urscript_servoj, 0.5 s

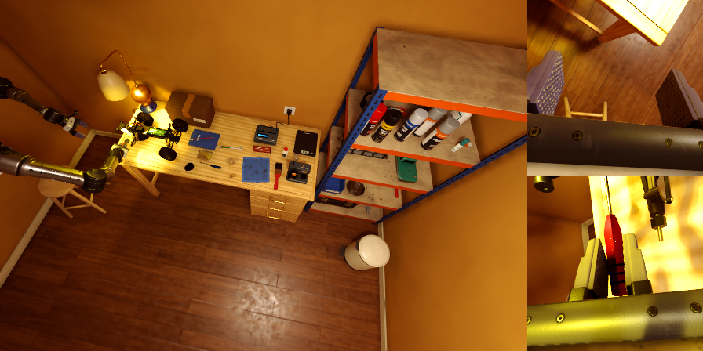R joints 34 51 -81 91 -31 -5 -56, 485 -218 840, 60 58 -54, 29 -80 -53, 19. L joints 61 32 -103 113 34 -46 55, 416 9 933, 29 -50 -82, -72 -68 16, 94. Torso joints 640. Base. Camera 183 -1498 2287, 39 20 -90, 52 -86 3
servoj([0.5990, 0.8838, -1.4195, 1.5908, -0.5410, -0.0803, -0.9810]) # right
rq_move(205) # right
servoj([1.0709, 0.5544, -1.7891, 1.9662, 0.5877, -0.8067, 0.9635]) # left
rq_move(0) # left
set_torso([0.640])
set_base([0.000, 0.000, 0.0000])

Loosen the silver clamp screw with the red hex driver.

servoj([0.8461, 0.8548, -1.7794, 1.7111, -0.3625, -0.5149, -1.2867]) # right
rq_move(255) # right
servoj([1.0709, 0.5544, -1.7895, 1.9653, 0.5882, -0.8057, 0.9627]) # left
set_base([0.000, 0.000, -0.0001])
